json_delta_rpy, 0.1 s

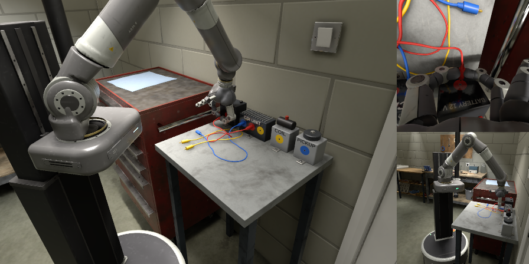R 380 456 894, -15 20 -97, -76 60 24, 5, tips 0 -17 157, 30 125 157, 0 11 159, -30 126 156. Base. Camera 535 -512 1356, -23 85 -47, 97 23 -5

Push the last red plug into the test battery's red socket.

{"arm": {"position": {"x": -0.5, "y": 0.4, "z": 0.5}, "grip": 0.00}}
